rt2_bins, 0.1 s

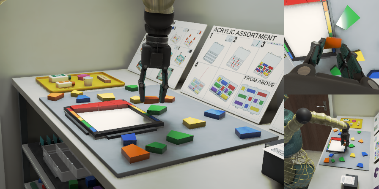R 707 -179 947, -4 2 -100, 76 -65 -5, 44. Base. Camera -28 -915 1236, 66 70 -27, 73 -68 3

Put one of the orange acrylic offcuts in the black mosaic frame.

0 126 146 127 129 129 137 175 128 128 128
